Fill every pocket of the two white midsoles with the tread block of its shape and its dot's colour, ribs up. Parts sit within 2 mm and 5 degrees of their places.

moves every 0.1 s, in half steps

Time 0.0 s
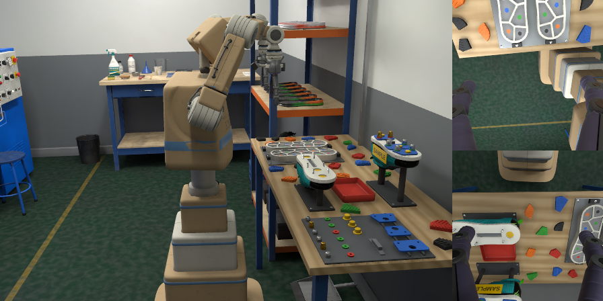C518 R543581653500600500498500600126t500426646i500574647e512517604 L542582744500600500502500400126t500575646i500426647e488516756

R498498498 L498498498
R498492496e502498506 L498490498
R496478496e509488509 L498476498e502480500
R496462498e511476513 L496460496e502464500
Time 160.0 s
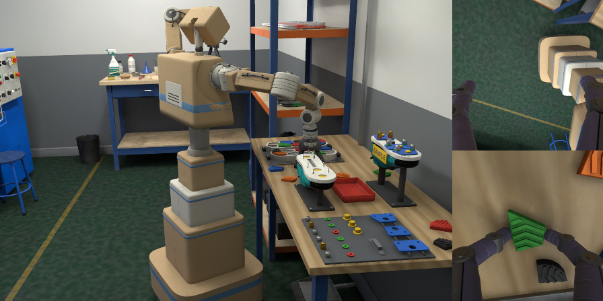C518 R584663674500600500401500516038t500473646i500528647e552567639 L480571867500600500549500413126t500575646i500426647e426505854

Rt500509497i500486496
R498494502t500509497
R498474502i500486496
R499454508500496500500t500509498
R503442534500486500500
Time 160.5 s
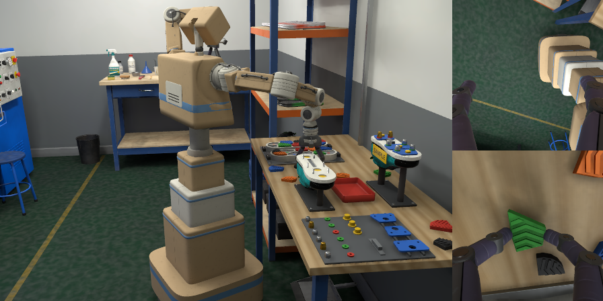C518 R584660674500600500401500516037t500473645i500527646e551567639 L480571867500600500549500413126t500575646i500426647e426505854

R507442566500474500500
R513458591500454500500
R516476607498438502500
R517486617500428502500
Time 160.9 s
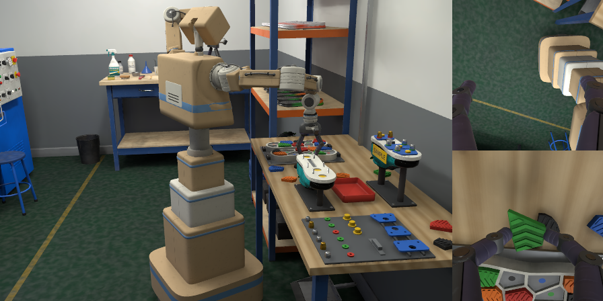C518 R586650689501600500401501489037t500473646i500527646e562561651 L480571867500600500549500413126t500575646i500426647e426505854

R515494615500426500500e558480600
R515496615500426500500e550480603
R517496617502424500500e539482611
R517498613502426500500
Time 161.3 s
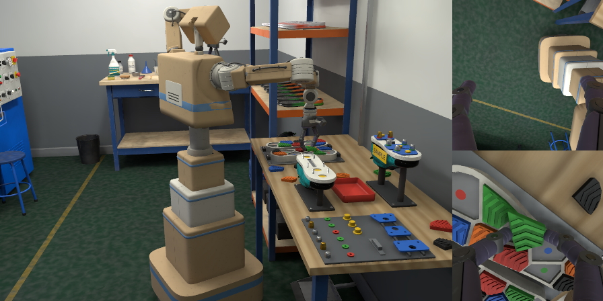C518 R591649718500600499426499433037t500473646i500527646e572557674 L480571868500600500549500413126t500575646i500426647e425505854

R517496615502426498500
R517496615502426498500
R517498613500428498500
R516498611500434500500
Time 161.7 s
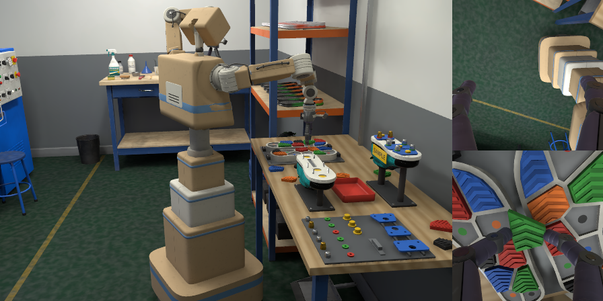C518 R594649740500600499467499406037t500473646i500527646e575556699 L479571868500600500549500413126t500575646i500426647e425505853

R514500603502446500500
R513502589502464498500
R511504569502482498500
R507512540
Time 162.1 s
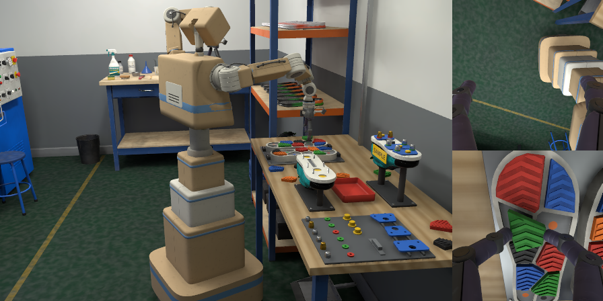C518 R598650763500600499502499400037t500473646i500527646e570559721 L479571868500600500549500413126t500575646i500426647e425505853

R501518518502498498500
R500512504
R500502500
hold
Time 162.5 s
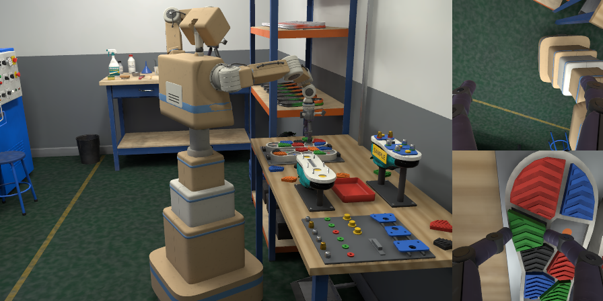C518 R598653767501600500503500400037t500473646i500527646e568561725 L479571868500600500549500413126t500575646i500426647e425505853

hold
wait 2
R499498492
hold
R498498494
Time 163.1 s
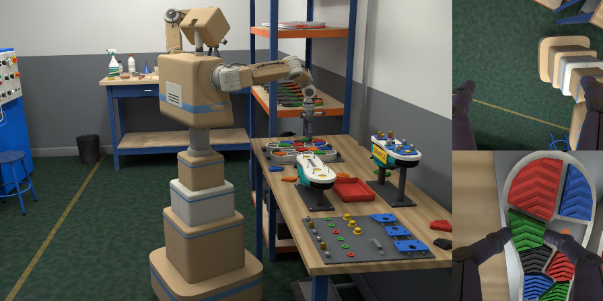C518 R598653766501600500503500400037t500473646i500527646e569561724 L479571868500600500549500413126t500575646i500426647e425505853

hold
hold
R498502498
R498506498500498502500
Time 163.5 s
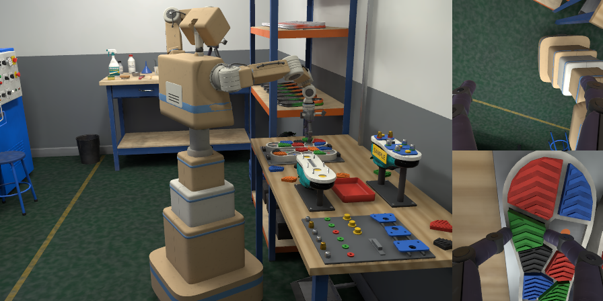C518 R598654766501600500503500400037t500473646i500527646e569561724 L479571868500600500549500413126t500575646i500426647e425505853

R498504498
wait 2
Rt500507498i500490497
Rt500502499i500496499
Rt500499500i500501500
Rt500497500i500503500
hold
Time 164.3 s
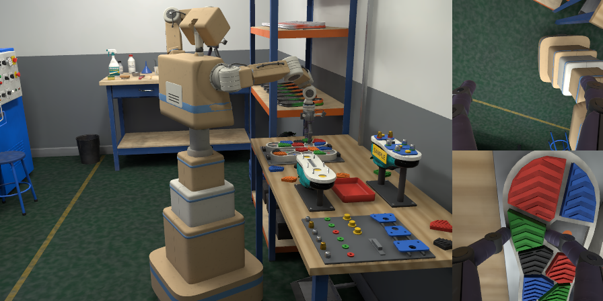C518 R598655766500600500504500400040t500472646i500528646e568562725 L479571868500600500549500413126t500575646i500426647e425505853

hold
hold
hold
R498496496t500499500
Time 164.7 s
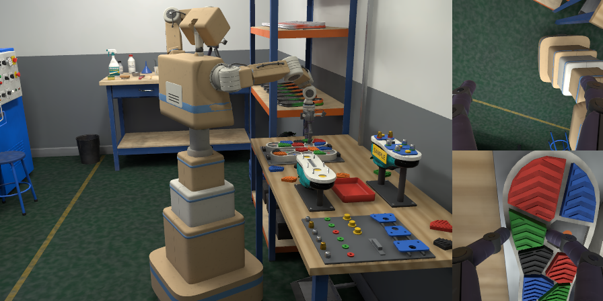C518 R598654766500600500504500400044t500470646i500530646e568562725 L479571868500600500549500413126t500575646i500426647e425505853

R498488496
R498482496
R498482496
R498484498
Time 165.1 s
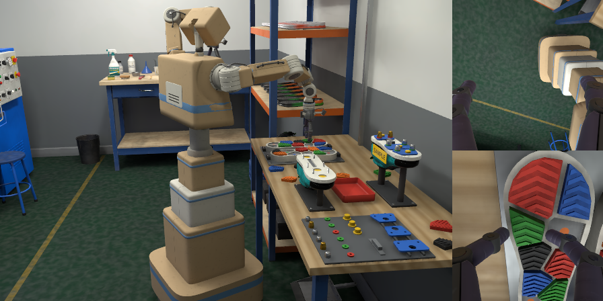C518 R598652766500600500504500400044t500469646i500530646e569560724 L479571868500600500549500413126t500575646i500426647e425505853

R498488498
hold
hold
hold
Rt500512500i500489500
